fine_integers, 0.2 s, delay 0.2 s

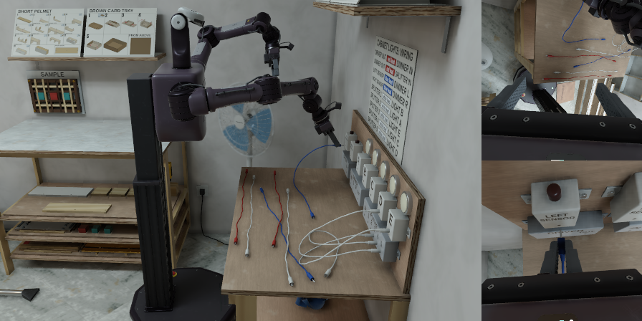R 696 20 1032, 54 -7 -84, -12 -99 0, 10. L 460 261 1274, 6 -49 -87, -7 -87 49, 110. Base. Camera 203 -1640 1622, 4 93 -37, 100 -5 -1
69618,2043,103209,29749,-1718,8752,1024,45981,26112,127442,26226,-750,1103,11000,0,0,0

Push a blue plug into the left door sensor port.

71571,2037,103279,29747,-1702,8777,27,45949,26145,127445,26229,-749,1100,11000,8,-1,0
